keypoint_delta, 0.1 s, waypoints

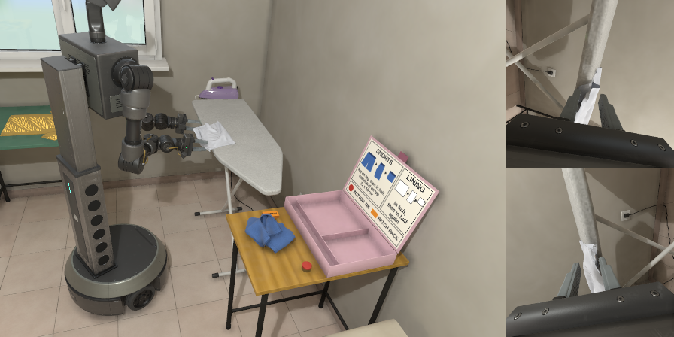R -171 962 1736, 91 18 38, -16 98 -7, 34. L -242 960 1967, 94 18 30, 17 -98 6, 34. Base. Camera 1049, 5 53 85, 100 -9 0

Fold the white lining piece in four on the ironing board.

R492498496501496502499505501 L491499498501497499499506499 B500500500
